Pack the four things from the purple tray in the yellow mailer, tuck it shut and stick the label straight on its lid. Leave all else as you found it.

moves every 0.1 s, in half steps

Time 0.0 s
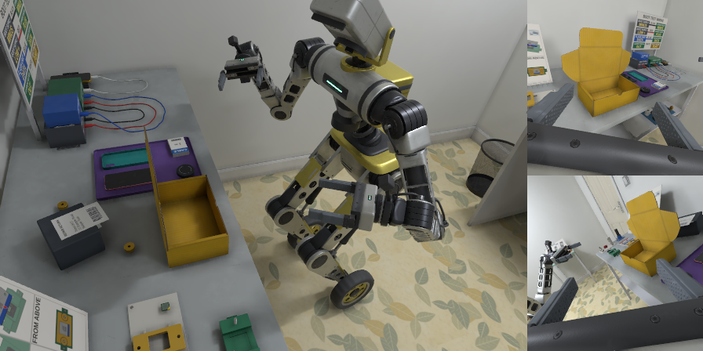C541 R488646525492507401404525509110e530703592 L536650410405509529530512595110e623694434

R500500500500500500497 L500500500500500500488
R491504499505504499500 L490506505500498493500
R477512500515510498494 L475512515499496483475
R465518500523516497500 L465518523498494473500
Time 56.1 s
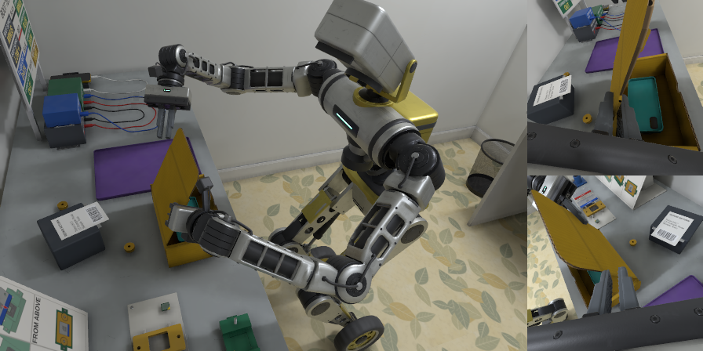C541 R444649457496564423400500504011e484653546 L459665412450544574584546529007e552671372

R555482447513528498500 L520520505489500530500
R563496438511526497500 L517518503491500527500
R569506429509524496497 L513518501491500523500
R568512427509522496500 L512518500492500521500
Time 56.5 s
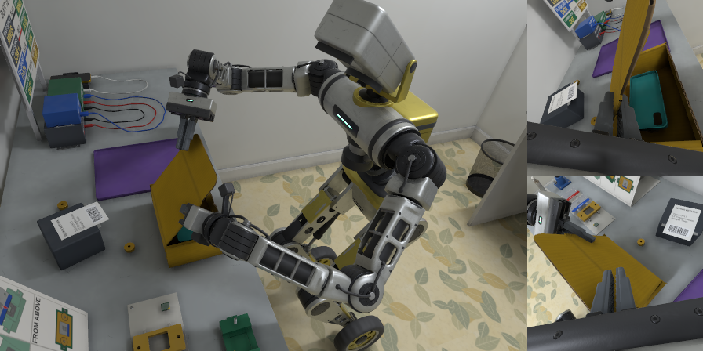C541 R459648442482571432403500526005e481649539 L463668413441537571571566525007e560678371

R568514427509520496495 L510518499493500519500
R570514428508520495500 L510518499493498519500
R567516435507520497500 L508516498494498517500
R564522448505516499500 L507514500493498515500
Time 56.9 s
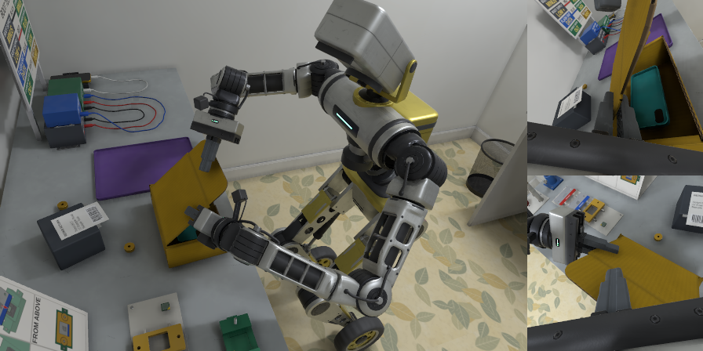C541 R473651428475575439408500539000e478647523 L465670414436532570562576522007e566683372

R555530468504510498500 L505510499495500511500
R541538490 L503508499
R531542503 L501506498499500502500
R529546501500500500500 L498504499499498502500
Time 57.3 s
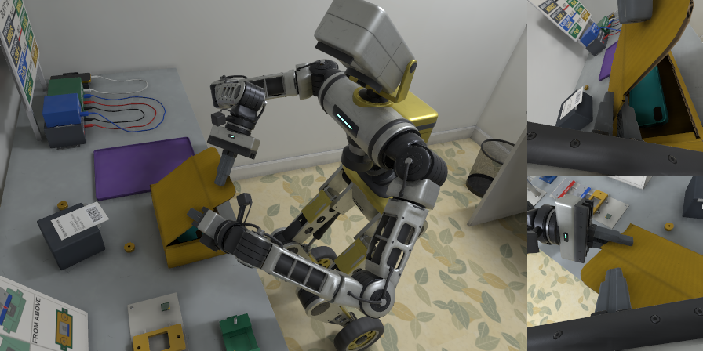C541 R483659424472576441410500543000e479649518 L467672414435531569557580518007e568685372

R526552499 L497500498501498503500
R513556498 L498496499502498504500
R501560498 L498494499502498504500
R491558499 L498494499502498504500
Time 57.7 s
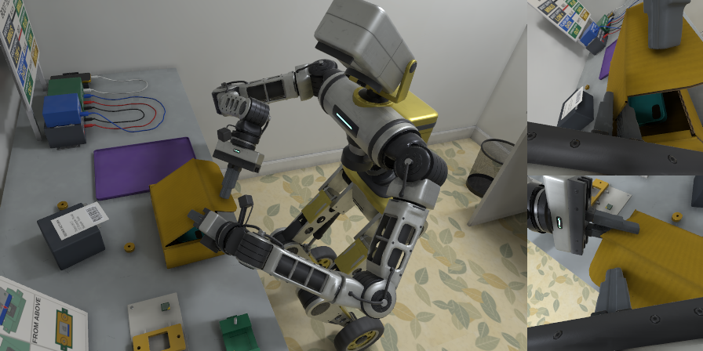C541 R484669424471575441410499544000e480655519 L467674414434531568555582517008e569685372

R482558499 L500494500504498505500
R473554498 L500492500504498505500
R477548500 L502498501501498510500
R487544502 L508506502498500520500
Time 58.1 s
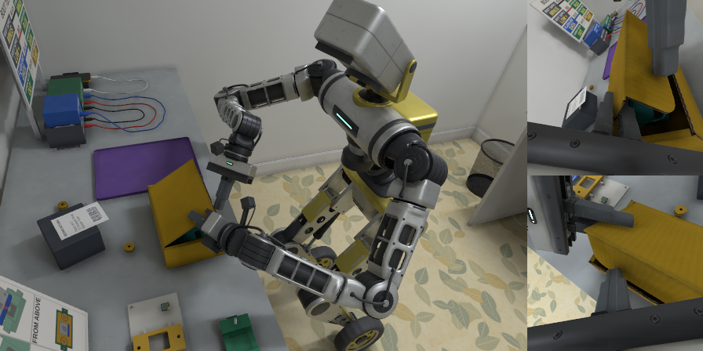C541 R481678423472576441410500543000e482660522 L467674414431527567549585517007e571686373

R498534503 L511514505494502525500
R504524505 L511518505493502526500
R509502508 L510514503495502520500
R514472508 L507510504
